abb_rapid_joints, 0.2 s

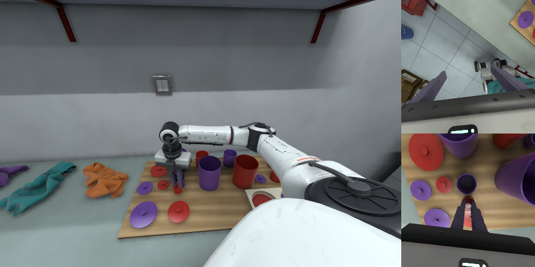R joints 66 52 -69 100 -104 94 -79, 469 -282 92, 0 0 -100, -84 -55 0, 16. L joints 139 62 -98 109 125 -115 54, 330 299 411, 0 0 -100, 0 -100 0, 128. Torso joints 386. Base. Head -47 31. Camera 131 -66 579, 58 -63 -51, -74 -68 0
T_ROB_R: MoveAbsJ [66.3,52.4,-69.2,99.5,-103.9,93.9,-79.1], vmax, fine, tool0;
T_ROB_R: g_MoveTo 16.2;
T_ROB_L: MoveAbsJ [139.4,61.8,-98.1,109.1,125.5,-115.0,53.7], vmax, fine, tool0;
T_ROB_L: g_MoveTo 128.0;
Set_torso [386.1];
Set_base [0.0,0.0,0.0];
Set_head [-47.4,30.9];

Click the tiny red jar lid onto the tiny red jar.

T_ROB_R: MoveAbsJ [67.0,52.6,-68.8,99.9,-103.3,94.8,-79.0], vmax, fine, tool0;
T_ROB_R: g_MoveTo 0.0;
T_ROB_L: MoveAbsJ [139.4,61.9,-98.1,109.2,125.4,-115.0,53.7], vmax, fine, tool0;
Set_base [-0.3,0.0,0.0];
